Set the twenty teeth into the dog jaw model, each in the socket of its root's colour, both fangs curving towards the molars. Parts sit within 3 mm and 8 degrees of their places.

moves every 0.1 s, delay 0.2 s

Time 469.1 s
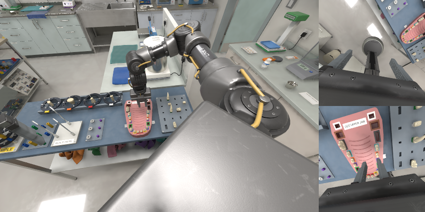C552 R481648363500600501599500514029e537554376 L423568266500600500569500572110e389485212 E453552

R556501479500500500503
R556502479
R555510480
R552520481499500499500
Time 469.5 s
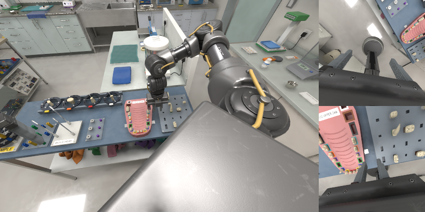C552 R503647355499600501599501514032e557554375 L423567266500600500569500572110e389485212 E453552

R541532485
R529542489e519519493
R517545494
R508540498
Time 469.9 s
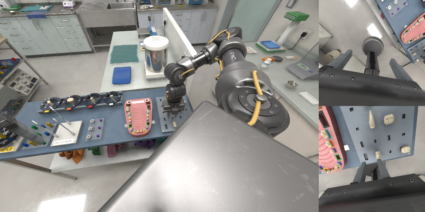C552 R522657348500600500599500514032e571561371 L422567266500600500569500572110e389485213 E453552

R502530499
R500520499
R500511500
R500505500
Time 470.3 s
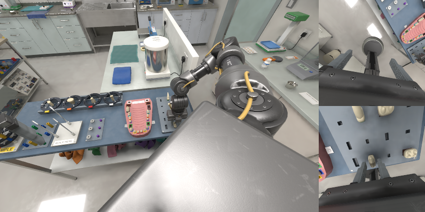C552 R526672346500600500599500514032e570568370 L423568266500600500569500572110e389485212 E453552

hold
hold
hold
hold
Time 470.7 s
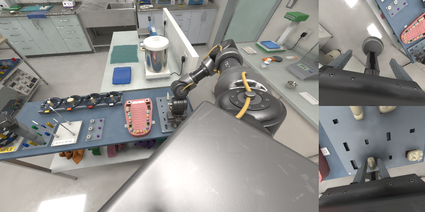C552 R526674346500600500599500514032e570568370 L423568266500600500569500572110e389485212 E453552

R500499500500500500468
hold
hold
hold
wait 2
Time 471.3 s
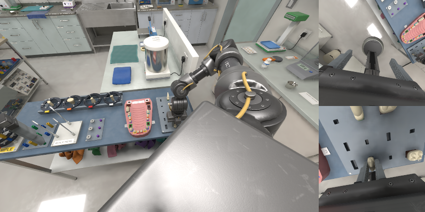C552 R526674346500600500599500514018e570568370 L423568266500600500569500572110e389485213 E453552

hold
R500496500
R500490500
R500481500
R499473500
R492466506
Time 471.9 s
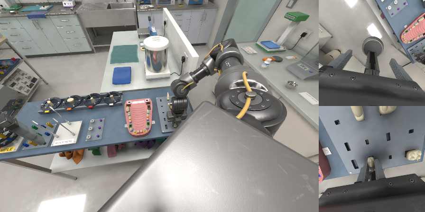C552 R525672346500600500599500514018e571566370 L423568266500600500569500572110e389485212 E453552

R483464513
R471474523e478483508
R461488530e467490510
R455497536e461494510
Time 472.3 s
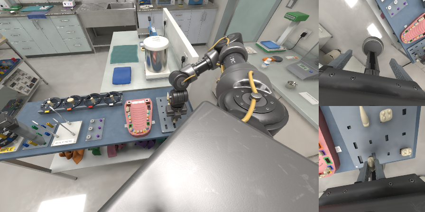C552 R521658350500600500599500514018e569560372 L423568266500600500569500572110e389485213 E453552

R454500536e461497508
R455500535e460499506
R456499535e460498505
R459499533 Le500501500
